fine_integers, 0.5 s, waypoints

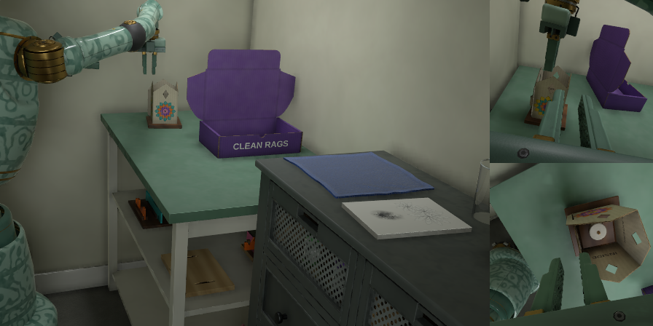R 675 -154 199, 2 1 -100, 67 -74 1, 20. L 508 -48 223, 68 -73 -6, -73 -68 -1, 18. Base. Camera -1025 -1457 615, 84 43 -33, 48 -87 7
67469,-15363,19861,29328,11212,322,2021,50832,-4833,22344,17989,-7898,16955,1845,0,0,0

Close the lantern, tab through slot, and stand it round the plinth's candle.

66614,-15106,21255,29327,11223,277,2021,50853,-4820,22325,17998,-7898,16951,1845,-3,26,4
